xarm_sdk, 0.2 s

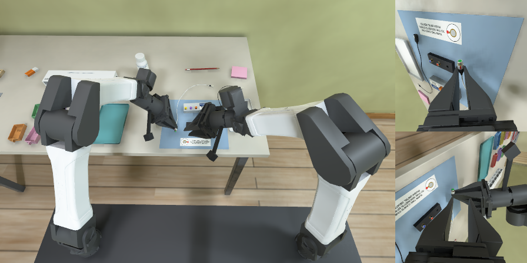R 398 36 101, 30 78 -55, 16 53 83, 26. L 460 98 37, 13 -56 -82, -7 82 -57, 9. Camera 23 1 691, 54 1 -84, 1 -100 0
right.set_servo_cartesian([397.9, 35.8, 101.0, 123.7, 1.9, 160.4])
right.set_gripper_position(294)
left.set_servo_cartesian([460.1, 98.2, 37.5, -144.9, 3.8, -172.6])
left.set_gripper_position(107)

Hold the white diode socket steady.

right.set_servo_cartesian([401.1, 52.4, 94.0, 123.2, -1.4, 160.6])
left.set_servo_cartesian([459.8, 98.0, 42.2, -137.2, 0.6, -171.3])
left.set_gripper_position(62)
